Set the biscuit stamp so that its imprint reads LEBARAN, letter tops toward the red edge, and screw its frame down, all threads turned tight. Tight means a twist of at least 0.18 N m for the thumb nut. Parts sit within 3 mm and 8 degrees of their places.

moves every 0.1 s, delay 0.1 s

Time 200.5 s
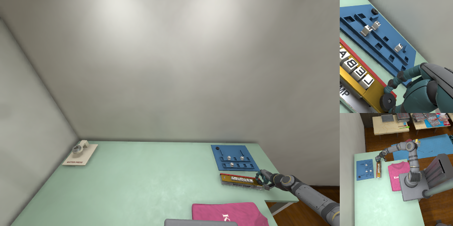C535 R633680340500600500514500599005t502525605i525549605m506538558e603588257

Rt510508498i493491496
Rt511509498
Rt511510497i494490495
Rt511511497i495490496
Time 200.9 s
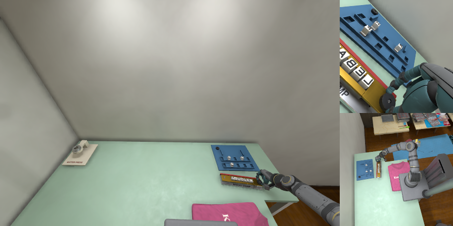C535 R633680340500600500514500599010t506522605i520551606m506538558e603588257

Ri495489496
hold
Rt502499500i497501500
Rt501496500i499504500
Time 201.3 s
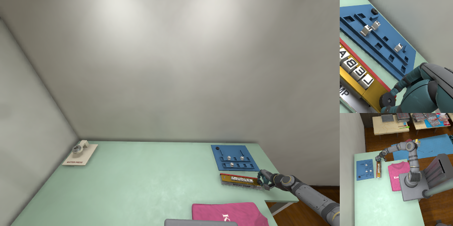C535 R633680340500600500514500599012t512520605i513553605m506538558e603588257

Rt500496500i501505500
Rt496497499i505503499
Rt490501500i510499500
Rt486505500i513495500
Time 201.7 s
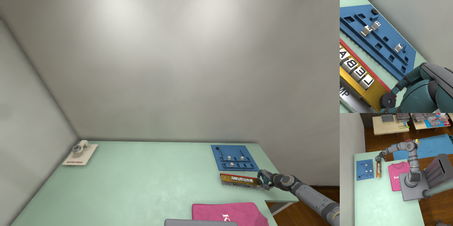C535 R633680340500600500514500599018t511516605i516557605m506538558e603588257

Rt488507500i510494500
Rt496508499i504492499
Rt504511499i497490498
Rt509513499i493487497
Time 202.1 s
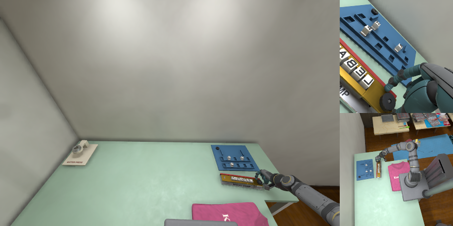C535 R633680340500600500514500599010t498522605i527551605m506538558e603588257

Rt511508500i494490497
Ri494491497
Rt510507499i494491496
Rt510507498i493491496
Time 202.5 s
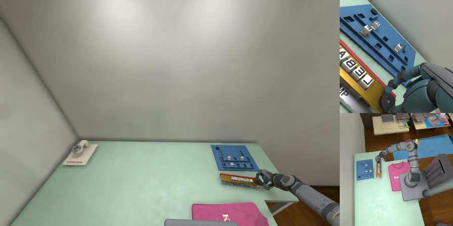C535 R633680340500600500514500599005t502525605i525549605m506538558e603588257

Rt511508498
Rt512509497i494491495
Rt512510497i494490495
hold
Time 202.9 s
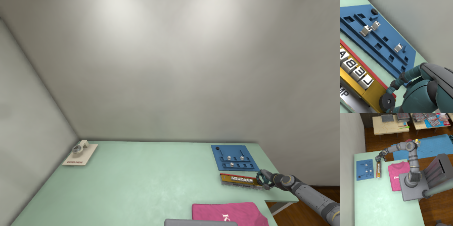C535 R633680340500600500514500599010t506522604i519552605m506538558e603588257

Rt510512497i497489496
Rt504499500i497500500
Rt503497500i498503500
Rt502495500i499504500
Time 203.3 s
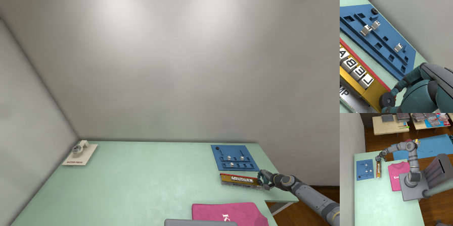C535 R633680340500600500514500599014t511519605i513554605m506538558e603588257

Rt499497500i503503500
Rt493499500i508501500
Rt487504500i512497500
Rt486507500i512494500
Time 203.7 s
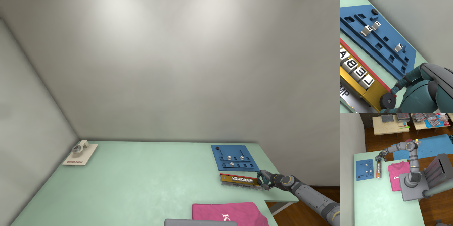C535 R633680340500600500514500599018t508516605i518557605m506538558e603588257

Rt492508500i507493500
Rt501510500i500491499
Rt508512499i494488497
Rt510512498i493488496
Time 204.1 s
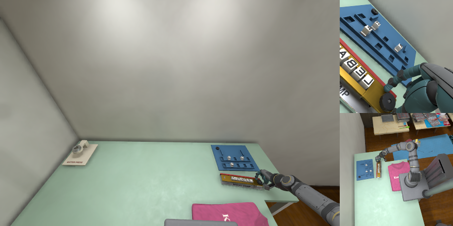C535 R633680340500600500514500599005t500525605i526549605m506538558e603588257

Rt510507499i494491497
Rt510506499
Rt511507499i494491496
Rt511508498i494491495
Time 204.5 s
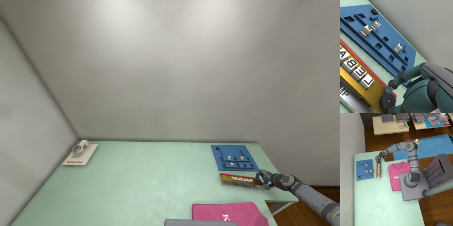C535 R633680340500600500514500599006t502525605i524549606m506538558e603588257

Rt511508498i493491496
Rt512509497
Rt512510497i495490496
Ri496489496
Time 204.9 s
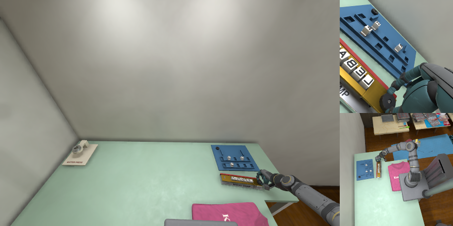C535 R633680340500600500514500599011t507521605i518552606m506538558e603588257

Rt509513497
Rt505509498i499492497
Rt503501499i499500499
Rt503496500i499505500
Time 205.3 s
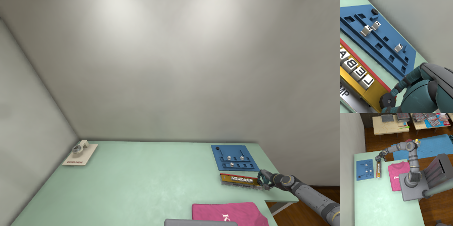C535 R633680340500600500514500599013t511520605i513553605m506538558e603588257

Rt503496500
hold
hold
hold
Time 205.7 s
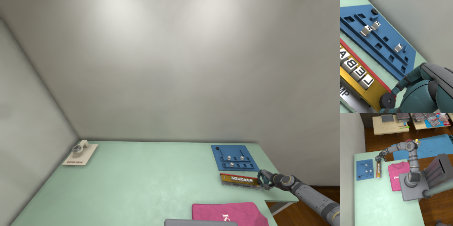C535 R633680340500600500514500599019t513516604i513557605m506538558e603588257

hold
Rt499501500i500502500m500500502
Rt499502500i500503500m499499503
Rm499499503
R499495501t500497500i500506500m500499502
R498486502503500497500t500493500i500509500
R493478509506500493500m500500501
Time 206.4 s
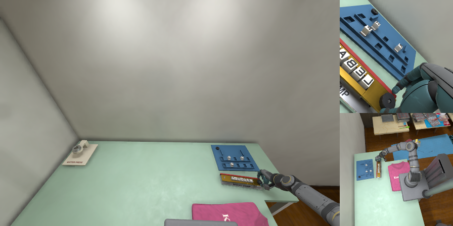C535 R632679340500600500514500599021t513516604i513562605m505536562e603586256

R484477521511500489500
R476481534514500487500
R470486543517499487500
R467490547518499488500
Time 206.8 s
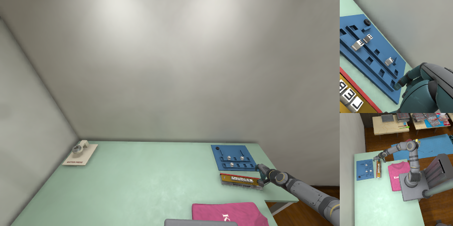C535 R627671349514598515513483598029t513511604i513568605m505536562e598578263

R466492549519499490500
R467494550516499494500
R467497551511499499500
R468501553503499504500
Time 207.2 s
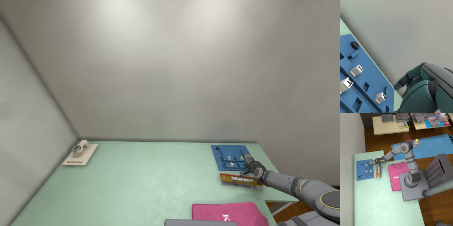C535 R614668368524590536508461592029t513510604i513568605m505536562e595578277

R469504554494499508500
R469506554487499511500
R469508553483499512500
R470509550482500512500
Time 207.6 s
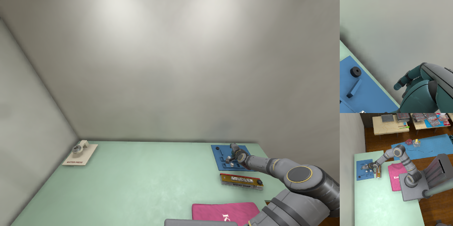C535 R604670385515594531511467594029t513510604i513568605m505536562e590579290

R473512545481500510500
R479514536482500508500
R487518522486500505500
R495516509492500503500
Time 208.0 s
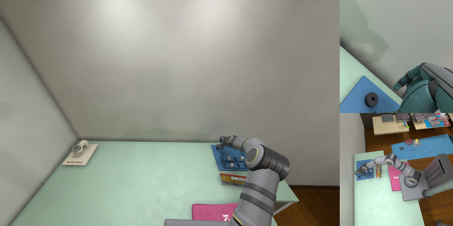C535 R593675401502600507513493599029t513510604i513568605m505536562e575585310

R499510502496500501500
hold
R500500500
hold
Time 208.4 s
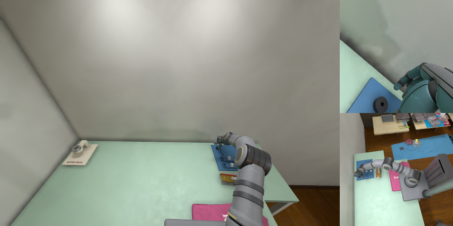C535 R591679403499600499513501599029t513510604i513568605m505536562e571590314

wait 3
R501500499
hold
hold
R500499500
hold
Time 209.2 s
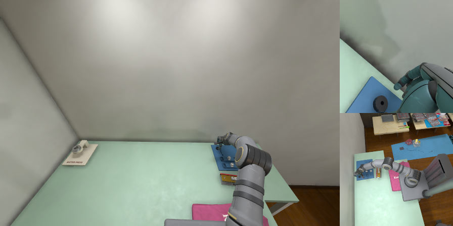C535 R592679403500600499513501599029t513510604i513568605m505536562e572590314

R500500500t500503500i500498500
R500506500t500506500i500495500
R500513500t500506500
R500517500t500505500i500495500
R501516500501500500500t500504500i500495500
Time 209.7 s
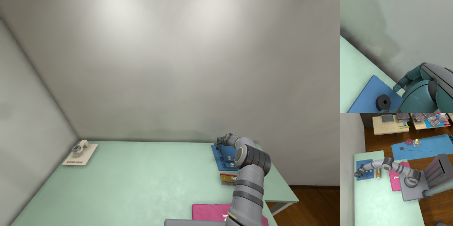C535 R592683403499600499513501599021t513516604i513564605m505536562e572592315

R501509500t500504500i500495500
R500504500t500504500i500495500
Rt500504500i500495500
Rt500504500i500495500
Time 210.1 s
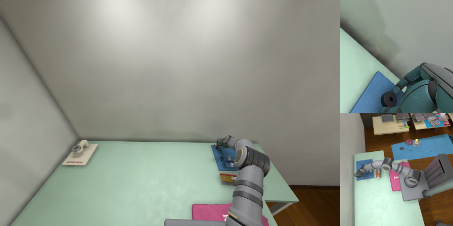C535 R592686403499600500513500599014t513520605i513558605m505536562e573594315

Rt500504500i500494500
Rt500501499i500498499
Rt500505498i501494498m500500499
R500499500t501510497i502491497m500500497
R500490500t501511497i502490497
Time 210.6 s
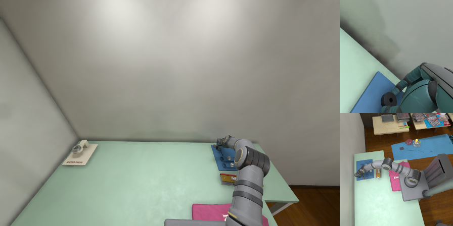C535 R592686403500600500513500599012t513521604i513555605m505537562e573594315

R500480499500499500500t501511498m500500497
R500473497503495499500m500500497
R499472492506490498500
R498474483508486496500m500500497
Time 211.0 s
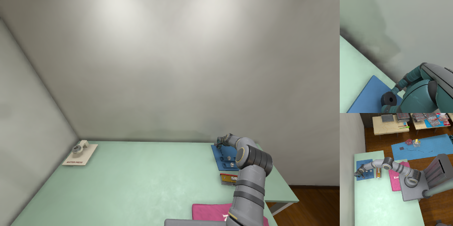C535 R592679402500600502509498600011t513522604i514555605m505537558e575588311

R496477473510484495500
R495482466510483494500
R494486463510483494500m500500498
R493490462509483493500
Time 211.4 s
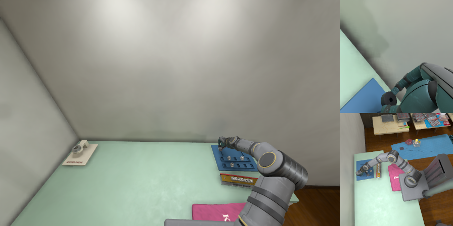C535 R591671393506599515489486598011t513522604i514555605m505537556e588581295

R493493460508483492500
R493495458506482493500m500501498
R493497457502481494500
R493499457497481496500
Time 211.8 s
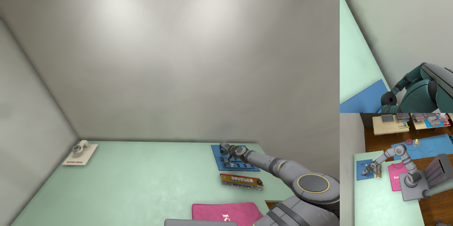C535 R588668378511596526465479591011t513522604i514555605m505537553e598582277

R493503458493481497500
R494505460489482499500
R495507462488483501500
R495508465487483502500
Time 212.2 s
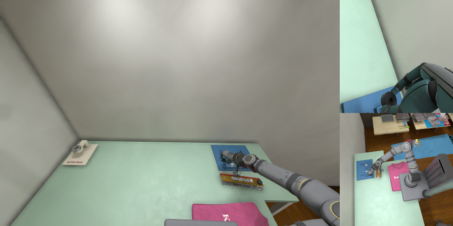C535 R586668364510597522446486583011t513522604i514555605m505538553e600582269

R495508467487483503500e501501494
R496508472487483503500
R497509476488484504500
R498511483491487503500
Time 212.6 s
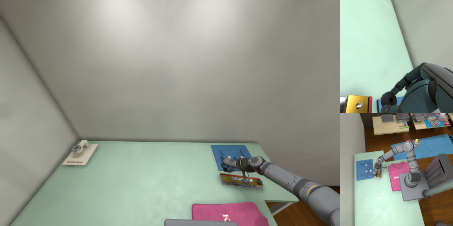C535 R584672350503600506427498568011t513522604i514555605m505538553e601583266

R498513489494492503500
R499510495t502510497
R499505498
hold
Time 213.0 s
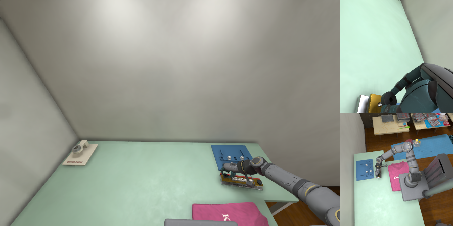C535 R584676346500600499421500561011t513522604i514555605m505538553e602586267

hold
hold
R500501501
R501502502
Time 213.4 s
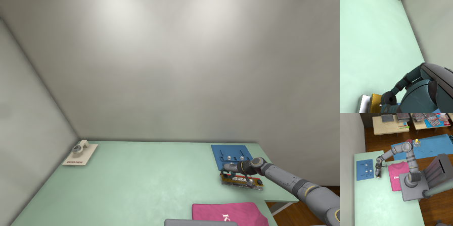C535 R584676345500600499421500561011t514522604i514555605m505538553e602586267

R501504502
R501505501
R500505501
R500504501
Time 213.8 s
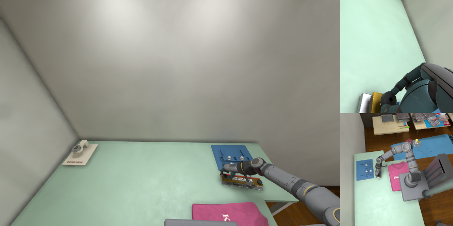C535 R584678346500600499421500561011t514522604i514555605m505538553e603587268

R500504501
R500504500
R500504500
R500503500
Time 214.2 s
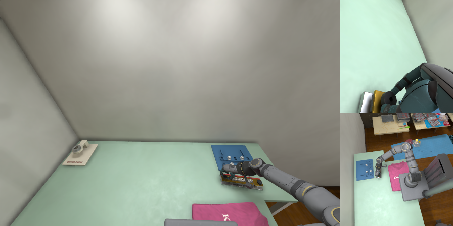C535 R584679346500600499421500561011t514523604i514555605m505538553e603588268

R500502500
R500501500
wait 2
Rt501507498i501494498m500500501
Rt500496500i500504500m500500502
Rt499495500i501505500
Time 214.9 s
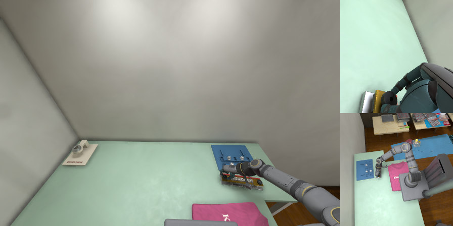C535 R584680346500600499421500561011t514523604i514556605m505538553e603588268

Rt494497500i506503500m500500502
Rt489501500i511499500m500500502
Rt486505500i513494500
Rt490507500i509493500m500500502
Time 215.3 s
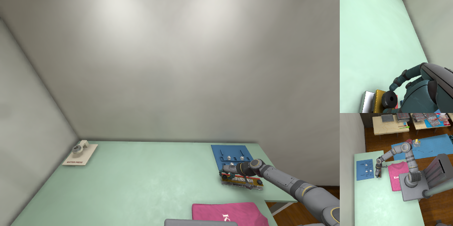C535 R584680346500600499421500561014t504521604i524558605m505538556e603589268

Rt497509500i502492499
Rt505511499i496489498
Rt509512499i493488497
Rt510508499m500500501
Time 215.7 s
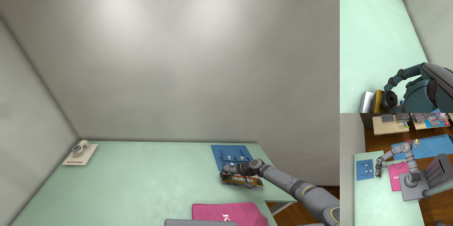C535 R584680346500600499421500561003t501528604i526550605m505538557e603589268

Rt510507499i494492497
Rt511507499i494492497
Rt511508498i493492497
Rt511509497i493491496
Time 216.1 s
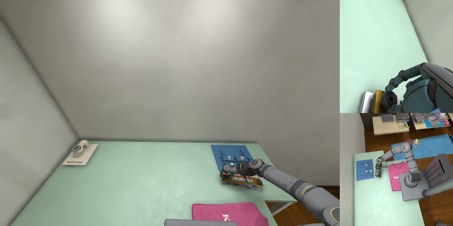C535 R584680346500600499421500561007t504526605i523552605m505538558e603589268

Rt511510496i493490496
Rt511511496
Rt510512496i496488496
Ri497488496
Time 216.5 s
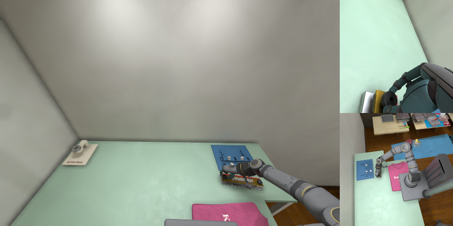C535 R584680346500600499421500561011t512523604i516555605m505538558e603589268

Rt503499500i496501500
Rt502496500i498504500
Rt501495500i500504500
Rt497497499i504503499
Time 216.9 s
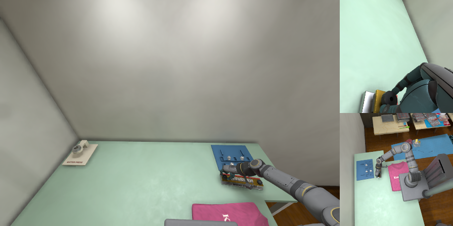C535 R584680346500600499421500561014t515521604i512558605m505538558e603589268

Rt490500500i510500500
Rt485504500i514496500
Rt486507500i513494500
Rt493508499i506492499
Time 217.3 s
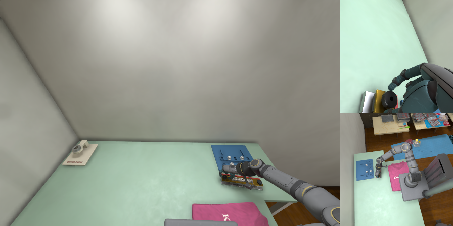C535 R584680346500600499421500561013t502522604i526557605m505538558e603589268

Rt502511499i498490498
Rt508512498i493488497
Rt511508500
Ri494491498
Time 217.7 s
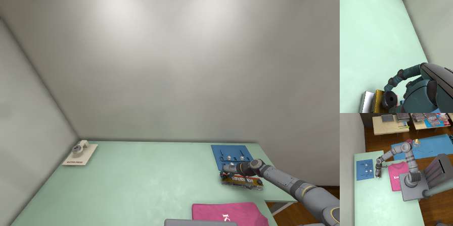C535 R584680346500600499421500561003t501528604i526550605m505538558e603589268

Rt510507499i494492497
Rt510508498i494491497
Rt511509497i494491496
Rt511510496i493491496
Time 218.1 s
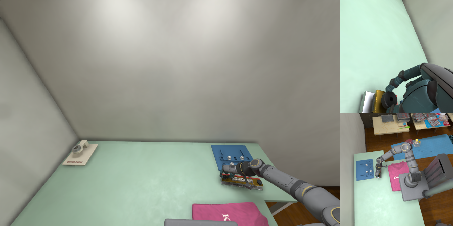C535 R584680346500600499421500561007t505525604i523553605m505538558e603589268

Rt511510496i493490496
Rt510511496i494489496
Rt508512496i496488496
R500500500500500499500t504500500i497500500
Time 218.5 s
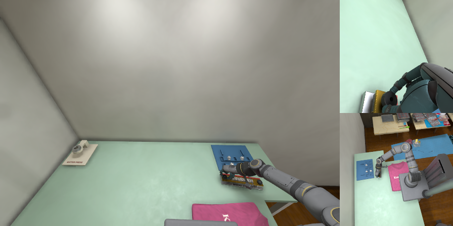C535 R584680346500600499421500561011t514523604i514555605m505538558e603589268

Rt502498500i498503500
Rt501496500i499505500
Rt499496500i501503500
Rt493498500i507501500
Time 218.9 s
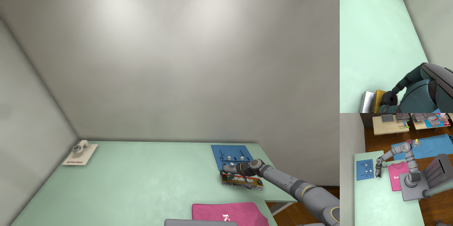C535 R584680346501600499421501561016t515519604i513560605m505538558e603588268

Rt487502500i513497500
Rt485506500i515494500
Rt490508500i509493500
Rt498510499i501491499
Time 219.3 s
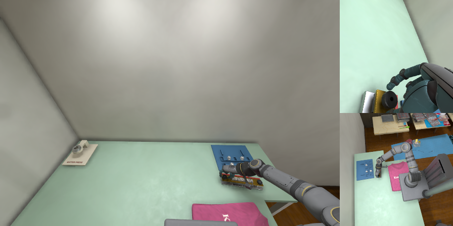C535 R584680346501600499421501561011t500523604i528555606m505538558e603588268

Rt506512498i495488497
Rt509512498i493488496
Rt510507499i494491497
Rt510507499i494492497
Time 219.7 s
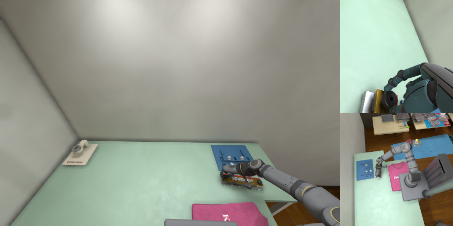C535 R584680346501600499421501561003t501528604i526550605m505538558e603588268

Rt511507499i494492497
Rt511508498i493492497
Rt512509497i493491496
Rt511510496i493491496
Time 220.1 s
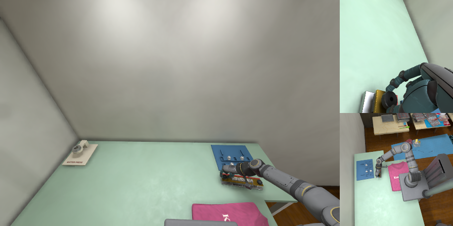C535 R584680346501600500421501561008t506525604i521554606m505538558e603588268

Rt510511496i494489496
Rt509512496
Rt508513496i498488496
Rt503499500i497501500
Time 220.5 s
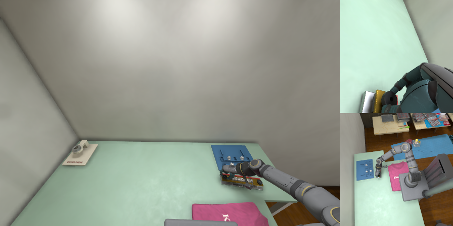C535 R584680346501600500421501561011t514523604i514556605m505538558e603588268

Rt502496500i498504500
Rt500495500i499504500
Rt496497500i505503500
Rt489500500i511499500
